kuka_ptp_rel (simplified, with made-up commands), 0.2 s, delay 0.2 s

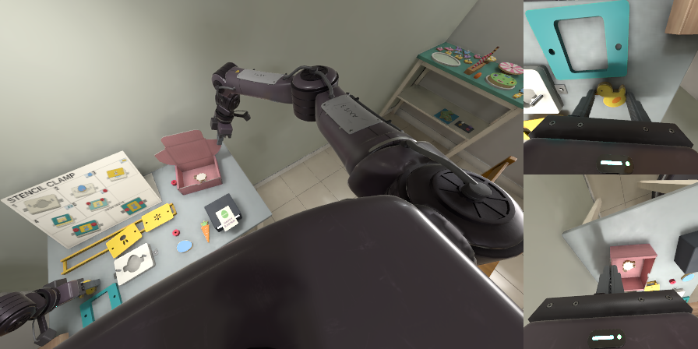R joints 82 17 -100 45 -63 19 40, 646 -108 147, 6 34 -94, -99 16 0, 2. L joints -18 48 17 82 -65 -32 56, 369 516 14, 21 -1 -98, 3 100 -1, 58. Torso joints 845. Base. Camera 115 -30 727, 44 -24 -86, -47 -88 0

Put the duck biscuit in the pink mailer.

R: PTP_REL {A1 0.02, A2 0.28, A3 0.20, A4 0.63, A5 -0.05, A6 -0.31, A7 0.25}
R: GRIP(4.3)
L: PTP_REL {A1 0.04, A2 0.88, A3 1.30, A4 4.03, A5 -3.83, A6 -1.06, A7 4.16}
L: GRIP(55.2)
